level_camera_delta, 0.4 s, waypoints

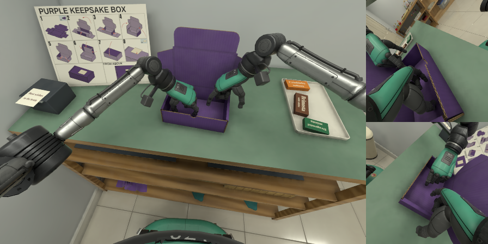R 155 405 387, 22 97 -6, -94 23 25, 60, tips 15 4 124, 14 114 119, 6 44 74, -10 40 66, -22 39 60. L 5 451 397, 1 98 18, -98 -2 19, 35, tips 15 -13 124, 16 -83 125, 6 -44 75, -10 -40 66, -21 -39 60. Base. Head 3 47. Camera 469, 0 79 61, 100 0 0

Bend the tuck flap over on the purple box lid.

R518432508511509548488t500499500i501475507m500500499r500500500l500500500 L498516499499500505503i502495501m500500499r500500499l500501499 B500500500 E501500
